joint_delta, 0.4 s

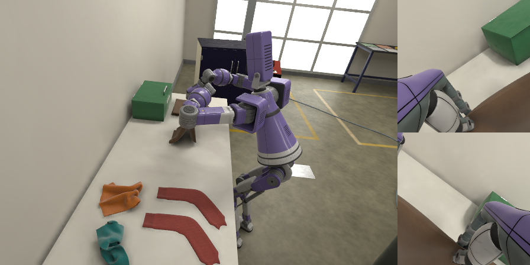R joints 108 26 -73 99 66 -71 34, 543 39 213, -3 4 -100, 78 63 1, 2, tips 17 32 125, 22 49 125, 7 49 126, -13 47 122. L joints 114 58 -80 138 57 -106 105, 441 198 216, 4 -4 -100, -85 -52 -1, 1, tips 16 -33 124, 22 -50 126, 2 -48 125, -13 -48 122. Torso joints 417. Base. Camera -389 1314 991, 46 -70 -54, -80 -60 9

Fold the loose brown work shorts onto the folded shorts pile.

R562507535530508413600498t503539482i496478488m497487493r500500499 L563503557459551522366499t504462482i496524488m503509495r501500499 B500500500
